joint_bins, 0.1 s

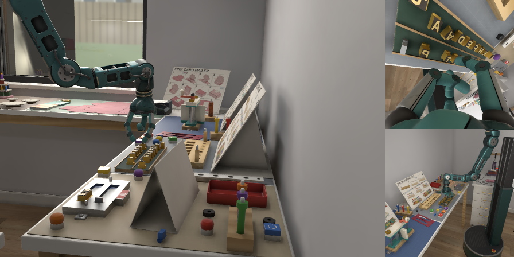R joints -12 19 81 12 -92 125, 465 52 63, -16 -39 -91, -34 -84 42, 32, tips 0 29 107, 18 11 153, -19 11 153. Torso joints 831. Base. Camera 282 -1251 372, 27 94 -20, 96 -27 4

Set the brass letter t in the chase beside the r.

127 129 124 128 131 128 55 128 128 128 128 128 128 128 128 128 128 128 128 128
